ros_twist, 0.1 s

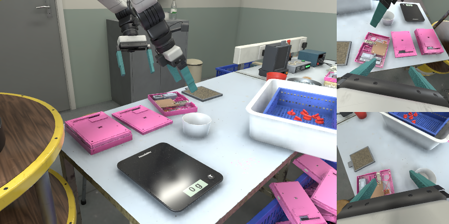R 728 16 129, 48 -14 -87, -27 -96 0, 110. L 685 247 123, -16 -55 -82, -96 27 0, 110. Camera 136 -617 410, 58 70 -41, 78 -63 3

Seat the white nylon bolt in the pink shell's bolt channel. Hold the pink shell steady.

finished: true
